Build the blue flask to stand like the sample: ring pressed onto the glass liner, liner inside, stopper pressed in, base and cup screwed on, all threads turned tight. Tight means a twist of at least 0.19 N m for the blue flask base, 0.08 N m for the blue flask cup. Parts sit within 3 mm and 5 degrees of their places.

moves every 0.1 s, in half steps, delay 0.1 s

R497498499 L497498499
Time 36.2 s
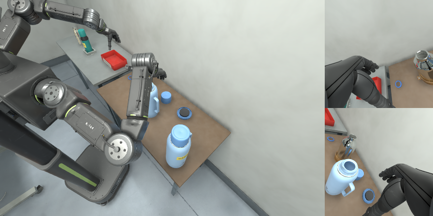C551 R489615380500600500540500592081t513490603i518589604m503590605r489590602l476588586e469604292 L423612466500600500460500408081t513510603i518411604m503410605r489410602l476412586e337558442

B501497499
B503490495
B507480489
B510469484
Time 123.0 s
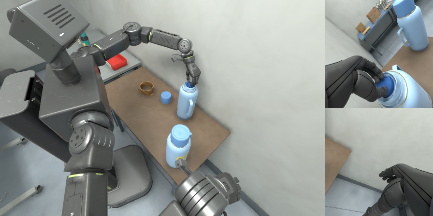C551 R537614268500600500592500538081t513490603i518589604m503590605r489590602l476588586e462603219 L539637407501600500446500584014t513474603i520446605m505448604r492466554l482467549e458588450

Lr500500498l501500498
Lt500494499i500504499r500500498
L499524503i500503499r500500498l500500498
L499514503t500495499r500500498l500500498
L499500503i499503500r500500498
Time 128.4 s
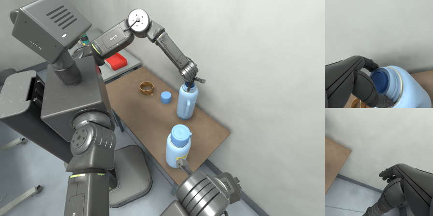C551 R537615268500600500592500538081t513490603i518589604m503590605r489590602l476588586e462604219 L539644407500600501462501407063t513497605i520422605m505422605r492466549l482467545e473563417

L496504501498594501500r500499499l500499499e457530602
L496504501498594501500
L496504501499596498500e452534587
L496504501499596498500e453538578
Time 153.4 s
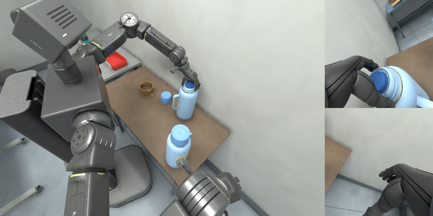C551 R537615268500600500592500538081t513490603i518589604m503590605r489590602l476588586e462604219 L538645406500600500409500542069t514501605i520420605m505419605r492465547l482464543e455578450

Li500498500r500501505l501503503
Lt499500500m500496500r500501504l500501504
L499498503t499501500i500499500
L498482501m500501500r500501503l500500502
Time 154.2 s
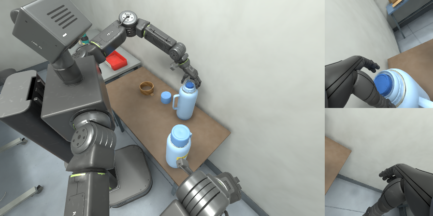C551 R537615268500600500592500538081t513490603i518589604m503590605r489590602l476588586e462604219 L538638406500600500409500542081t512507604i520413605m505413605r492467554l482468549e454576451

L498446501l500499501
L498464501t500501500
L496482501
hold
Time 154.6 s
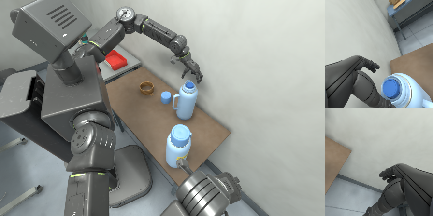C551 R537615268500600500592500538081t513490603i518589604m503590605r489590602l476588586e462604219 L538630406500600500409500542081t512509604i520412605m505413605r492467555l482467550e452572450

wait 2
Lt500501500i500499500m500499500
Lt500506498i500493497m500495499r500500505l500500501
Lt498513493i499486492m499487494r498492525l500500513
Lt500518489i498481488m499485491r497461541l497484533
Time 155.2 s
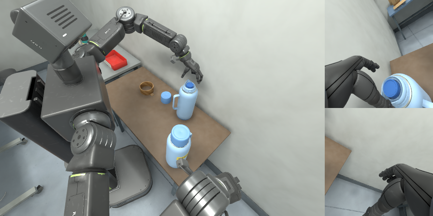C551 R537615268500600500592500538081t513490603i518589604m503590605r489590602l476588586e462604219 L538630406500600500409500542081t512513602i520410604m505410604r492467559l482467551e452571450

Lt500516488i498483487m499485490r494431528l493448532
Lm499490492r496434506l490431506
Li500493493m499492494r502460491l495448488
Li500497497r503484492
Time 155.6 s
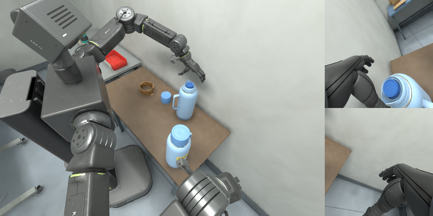C551 R537615268500600500592500538081t513490603i518589604m503590605r489590602l476588586e462604219 L538630406500600500409500542081t512531590i518390590m504392592r487395591l473403578e452572450

Lt501501499l501493493
L492488507502496499500t500499501i500502501m500501501r501499499l501496496
L484466516502490499500t500499501m500501501
L466462535500480500500t500499501m501500500r500502502l501501501
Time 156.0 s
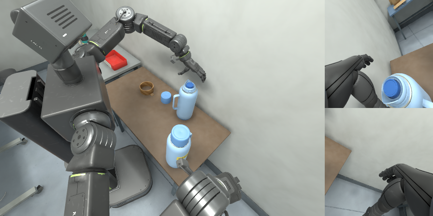C551 R537615268500600500592500538081t513490603i518589604m503590605r489590602l476588586e462604219 L538629406500600500409500541081t512531590i518390590m503390591r489390588l474395571e452571450

L443476560500472500500t500496502i500503502m500501500r500502502
L425504577500464500500t500498501i500502502m500502502r500501501e419486541
L419528584500460500500t500497502m500501501r500502502l500501502
L424546580500458500500t500492506i500504503m500503502r500504503l501502503
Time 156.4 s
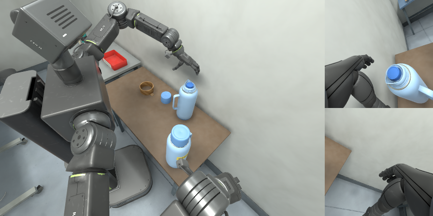C551 R537615268500600500592500538081t513490603i518589604m503590605r489590602l476588586e462604219 L528626416500600500403500525081t512528592i518393592m504391592r490392590l475397572e442568455

L430556571500458500500t500498503m500504504e434540540
L438564564500456500500t500499501i500504503m500504504r500504503l501503503e443552537
L444570558500456500500t500501500m500504503r500502502e452558532
L450576551501456502500t500499500i500503502m500504502r500503502l500502502e466552523
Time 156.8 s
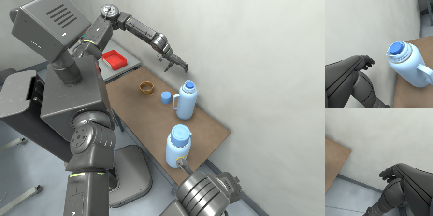C551 R537615268500600500592500538081t513490603i518589604m503590605r489590602l476588586e462603219 L516637430501600500400501496081t513524595i517397596m504396597r490397594l476402577e427575463

L455582546501458502500t500498501i500501500m500501500
L461588539501456502500t500495503i500504502m500502501r500503502l500501501
L467594533500456500500t500501500i500501501m500501502r500501501
L473598526500456500500t500498501i500502502m500504503r500503502l500502501
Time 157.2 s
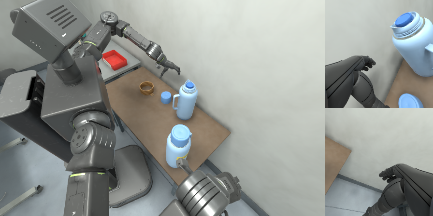C551 R537615268500600500592500538081t513490603i518589604m503590605r489590602l476588586e462604219 L509650436500600500404500474081t512521597i517400597m504398598r490399596l476403579e424581466

L478604523500458500500t500497501m500502501
L481612517500458500500t500492503i500503501m500503500r500503502l500502501
L484618514500458500500t500501500i500501501m500502501
L489622510502460499500t500498502m500499500
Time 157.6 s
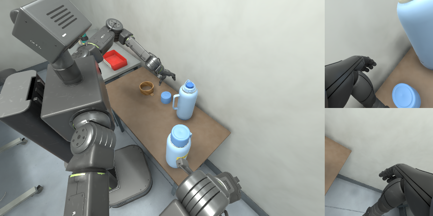C551 R537615268500600500592500538081t513490603i518589604m503590605r489590602l476588586e462604219 L506669440500600500413500450081t513517599i517402599m504402599r490402598l477407582e427590466

L492620507502464499500t500490504i500506503m500502501e551564482
L494598502502472499500t500501499i500502501m500501501e546556480
L496558499t500498501i500503502e529534486
L496522499t500490502i500506502m500504501e511514494
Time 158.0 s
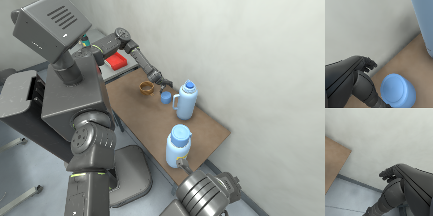C551 R537615268500600500592500538081t513490603i518589604m503590605r489590602l476588586e462604219 L505688441499600500425500433081t513514600i517405600m504403601r490403598l477408583e435602463

Lt500501499i501500500m499500500e502502499
L496498501499500498500t500505498i500497499m500500501
L498498501
Lt500504499i500498499
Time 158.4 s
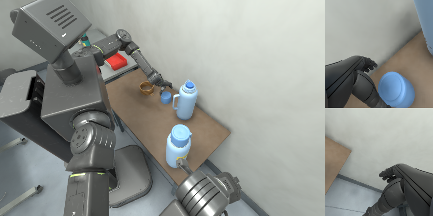C551 R537615268500600500592500538081t513490603i518589604m503590605r489590602l476588586e462604219 L505689441500600500426500432081t512516600i517404601m503404602r490403598l477408583e436603463

hold
hold
L500514500
L501530502
L501546502
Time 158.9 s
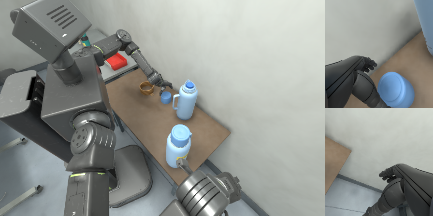C551 R537615268500600500592500538081t513490603i518589604m503590605r489590602l476588586e462604219 L505691441500600500426500433081t512517600i518404600m504404602r490403598l477408583e436604463

L501552502
L498550501e519526487
L498542501500500500500
L498526501
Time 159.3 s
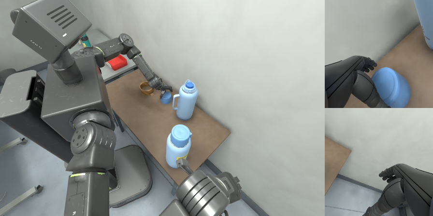C551 R537615268500600500592500538081t513490603i518589604m503590605r489590602l476588586e462604219 L505699441500600500426500433081t512517600i518404600m504404602r490403598l477408583e439609461

hold
L498504501
Lt500497502i500502502m500503502r500502502l499506504
Lt500492504i500508504m500509503r500508504l500510506
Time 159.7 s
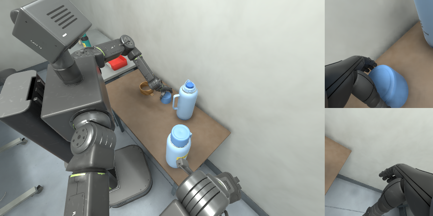C551 R537615268500600500592500538081t513490603i518589604m503590605r489590602l476588586e462604219 L505702442500600500426500432081t512517600i518404600m504404602r490403598l477408583e440610460

Lt500487505i500513505m500513503r500512504l500511506
Lt500487503i500514503m500512501r500513502
Lt500490501m500510500r500511501l500504502
Lt500501500i500503501m500502501l500499500
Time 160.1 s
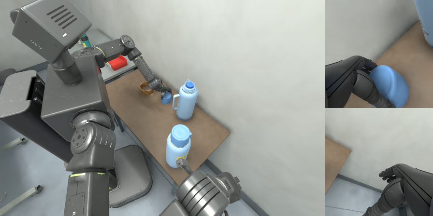C551 R537615268500600500592500538081t513490603i518589604m503590605r489590602l476588586e462604219 L505702442500600500426500432078t512506604i518417605m504416605r490417602l477422591e440610460

Lt500488503i500507502m500504501
Lt501475503i500513502m500506501
Lt501469502i499516502m500508500
Lt501470501i499518501m500512499r500501500
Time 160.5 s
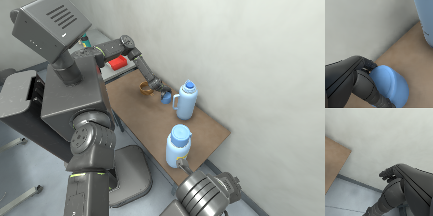C551 R537615268500600500592500538081t513490603i518589604m503590605r489590602l476588586e462604219 L505702442500600500426500432076t513505605i518417605m503416605r490421603l477421590e440610460

Lt501470501i499521500m500513499r500504500l500502501
hold
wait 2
L498472501
L498442501500496500500t499470501i500519501r500503500
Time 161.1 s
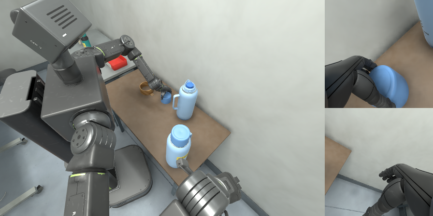C551 R537615268500600500592500538081t513490603i518589604m503590605r489590602l476588586e462604219 L505701442500600500426500432074t513504605i518418605m503417605r490422602l477423591e440610460

L500406500500492500500
L499384498500490500500e482442515
L501372496500488500500e480432516
L502368495500486500500e485432512
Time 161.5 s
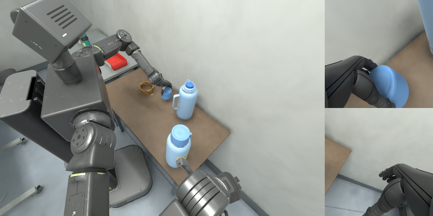C551 R537615268500600500592500538081t513490603i518589604m503590605r489590602l476588586e462604219 L505686441500600500429500429074t513504605i518418605m503417605r489422602l477423591e437604462

L506368492500482500500e489436506
L507368491500480500500e496436501
L510368486500480500500e508424493
L513370483499480503500e521402480
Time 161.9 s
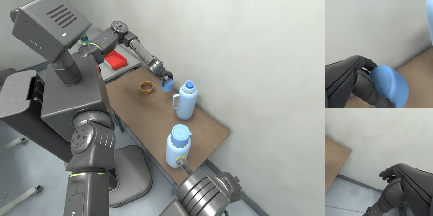C551 R537614268500600500592500538081t513490603i518589604m503590605r489590602l476588586e462604219 L507664440501600500437501422074t512504605i518418605m503417605r489422602l477423591e434593464

L519372476499480503500e532384465
L524372472501480502500e536374451
L532374463500478500500e541370435
L538380457500478500500e545372418
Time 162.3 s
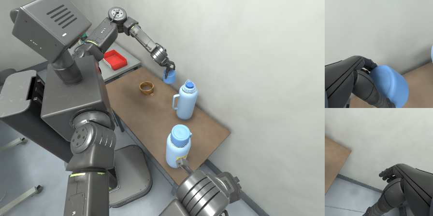C551 R537615268500600500592500538081t513490603i518589604m503590605r489590602l476588586e462604219 L510642436500600500447500415074t512504605i518418605m503417605r489422602l477423591e438575459

L548392445500478500500e552380401
L558406435500480500500e559394384
L569424425500482500500e567416372
L576440416502482499500e572440368
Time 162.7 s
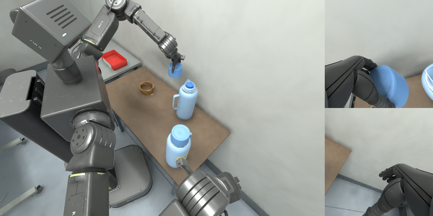C551 R537615268500600500592500538081t513490603i518589604m503590605r489590602l476588586e462604219 L519624426500600500458500409074t512504605i518418605m503417605r489422602l477423591e447554444

L581462410502484499500e578470373
L579482411500486500500e579502387
L565508426499488498500e568524417
L547524447499492498500e554532443
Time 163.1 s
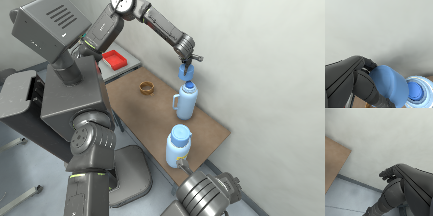C551 R537615268500600500592500538081t513490603i518589604m503590605r489590602l476588586e462603219 L533618411499600500467500406075t512504605i518418605m503417605r489422602l477423591e460546422

L524524472
hold
hold
Lt499471501i499519501m501513500r501504500
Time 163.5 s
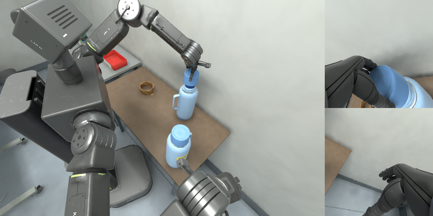C551 R537615268500600500592500538081t513490603i518589604m503590605r489590602l476588586e462604219 L538621406500600500470500405075t512504605i518418605m503417605r489422602l477423591e466551415

hold
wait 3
L497498503
hold
hold
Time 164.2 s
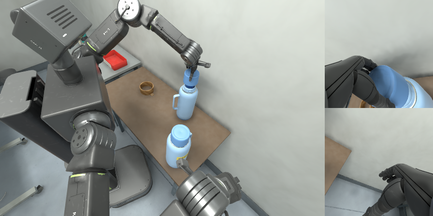C551 R537615268500600500592500538081t513490603i518589604m503590605r489590602l476588586e462604219 L538621406500600500469500405075t512504605i518418605m504417605r490422602l477423591e466551415

hold
L498516501498500501500
L499532503
L499548503
L499554503498498501500
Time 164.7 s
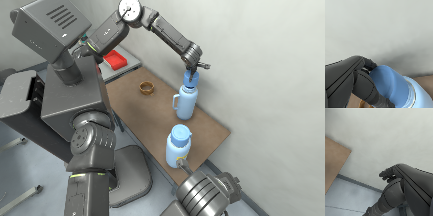C551 R537615268500600500592500538081t513490603i518589604m503590605r489590602l476588586e462604219 L539625406500600500469499405075t512504605i518418605m504417605r490422602l477423591e467552415

L498552501
L496546501
L496530501500500500500
hold
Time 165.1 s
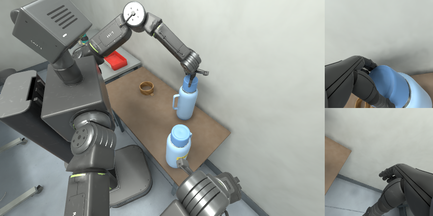C551 R537615268500600500592500538081t513490603i518589604m503590605r489590602l476588586e462604219 L539634406499600499470499405075t512505605i518418605m504417605r490423602l477423591e470557416

hold
hold
hold
L496504501498520501500t500471502i499519501
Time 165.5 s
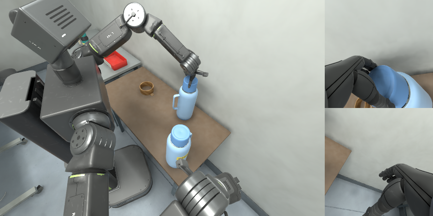C551 R537615268500600500592500538081t513490603i518589604m503590605r489590602l476588586e462604219 L539634406499600500470500405075t512505605i518418605m504417605r490423602l477423591e471557416

L496504501498542501500e485500537
L496504501498566501500e476508564
L498506501498580501500e469518581
L498506501498588501500e465528588
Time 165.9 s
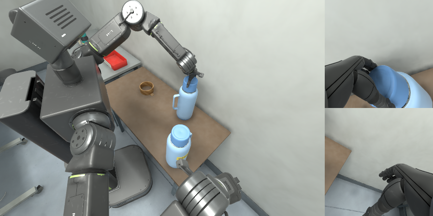C551 R537615268500600500592500538081t513490603i518589604m503590605r489590602l476588586e462603219 L539634406499600500442499419075t512506605i518418605m504417605r490423602l477423591e467557424

L498506501500590500500e461534588
L498506501500592500500
L498506501500592500500
L496506501498592501500t501471502m500512500
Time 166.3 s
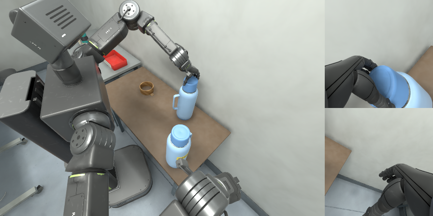C551 R537615268500600500592500538081t513490603i518589604m503590605r489590602l476588586e462604219 L539634406499600501411499454076t512506605i518418605m504417605r490423602l477423591e462561435

L496506501498592501500e467528552
L496506501498592501500
L498506501500592500500
L498506501497592499500
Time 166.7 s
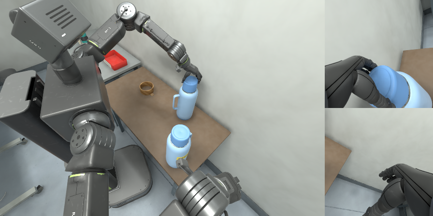C551 R537615268500600500592500538081t513490603i518589604m503590605r489590602l476588586e462604219 L539634406499600501401499513075t512506605i517418605m504417605r490423602l477423591e455567446

L498506501498592501500
L497506503498592501500
L496506501500592500500
L496506501498592501500e524564496
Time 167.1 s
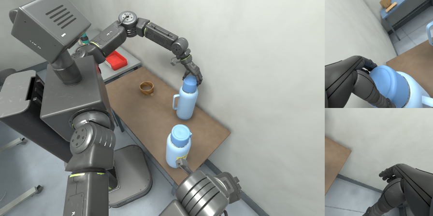C551 R537614268500600500592500538081t513490603i518589604m503590605r489590602l476588586e462604219 L539634406499600502418498557075t513506605i517418605m504417605r490423602l477423591e454576450

L498506501498592501500
L498506501498592501500
L496506499500590500500e551532457
L496506499500582500500
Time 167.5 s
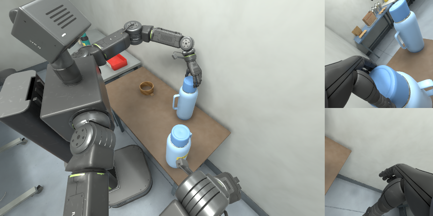C551 R537615268500600500592500538081t513490603i518589604m503590605r489590602l476588586e462604219 L538634406500600501458499591075t513506605i517418605m504417605r490423602l477423591e459586448

L497506499500568500500
L498506501500544500500
L498506501500522500500
hold
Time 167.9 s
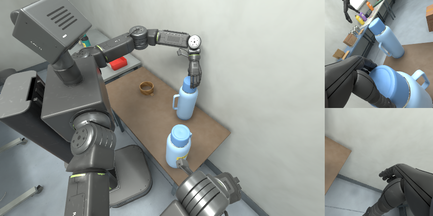C551 R537615268500600500592500538081t513490603i518589604m503590605r489590602l476588586e462604219 L538634406501600501494499600075t513506605i517418605m504417605r490423602l477423591e466589441

Lt498471502
hold
L498504501
L498502501
Lt498479502i499514501m500509500r500503500
L499500503t499493501i500505500m500503500r500501500
Lt500501500i500499500m500499500r500499500
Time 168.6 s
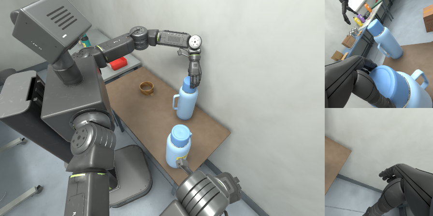C551 R537615268500600500592500538081t513490603i518589604m503590605r489590602l476588586e462604219 L538634406501600501495499600076t513506604i517418605m504417605r490423602l477423591e467590441

Lt500501499i500498500m500498500r500498500l500499499
Lt500501499i500498500m500498500r500497500l500498499
Lt500501499i500498500m500498500r500497500l500496499
Lt499506497i500496500m500493499r500493500l499492497
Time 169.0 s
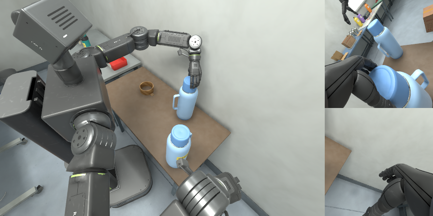C551 R537615268500600500592500538081t513490603i518589604m503590605r489590602l476588586e462604219 L538634406501600501495499600080t513509603i518416604m504415605r490421602l478424591e467590441

Lt499511495i500488495m500489496r500487498l499487493
Li500490496r500485496l499486492
Lt500504498
L496500501500496500500
